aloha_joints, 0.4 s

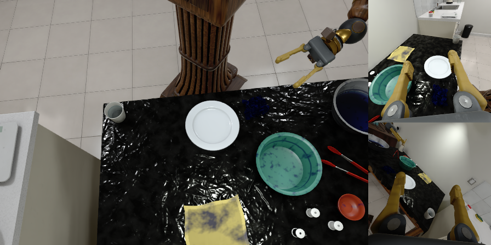R joints 145 80 24 146 40 -14 21, 335 -118 418, 32 94 -6, 89 -28 37, 100. L joints 78 138 76 124 -2 -37 84, 261 486 323, 87 -40 -29, -36 -91 19, 80. Torso joints 447. Camera 773 509 958, -27 -27 -93, -61 79 -5
[1.366, 2.410, 1.327, 2.167, -0.028, -0.644, 1.470, 0.80, 2.534, 1.392, 0.418, 2.540, 0.703, -0.243, 0.367, 1.00, 0.447]

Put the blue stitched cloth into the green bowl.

[1.181, 2.332, 1.335, 2.293, -0.015, -0.232, 1.589, 0.80, 2.534, 1.392, 0.417, 2.540, 0.703, -0.244, 0.367, 1.00, 0.447]
